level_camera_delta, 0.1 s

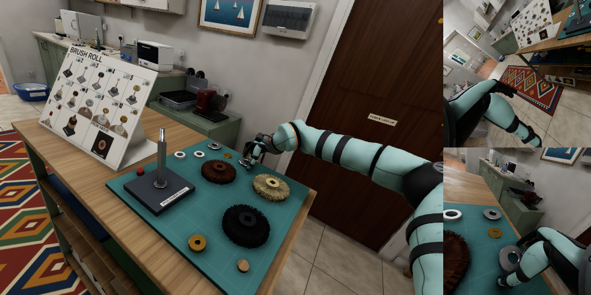R 150 355 580, -37 93 -1, -3 0 100, 45, tips 13 0 105, 13 78 106, 5 37 62. L -367 139 -109, 0 100 0, 53 0 -85, 81, tips 13 10 103, 18 -89 104, 3 -90 105. Base. Head -33 14. Camera 1239, 8 48 87, 99 -17 0

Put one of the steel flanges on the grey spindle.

R500500500500500500491t500507500i500493500m500500500 L500500500500500500500 B500500500
